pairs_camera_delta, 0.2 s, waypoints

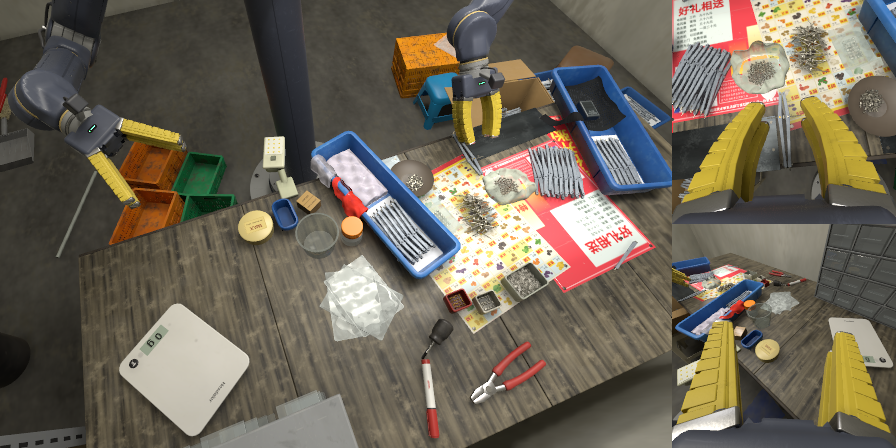R -327 -93 642, 84 54 8, -51 82 -27, 110. L 355 -214 857, 23 90 38, -95 30 -13, 44. Camera 1481, -1 -45 -89

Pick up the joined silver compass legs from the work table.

R: position x=+0 y=+0 z=+0 | L: position x=+17 y=+50 z=+36 grip=-9
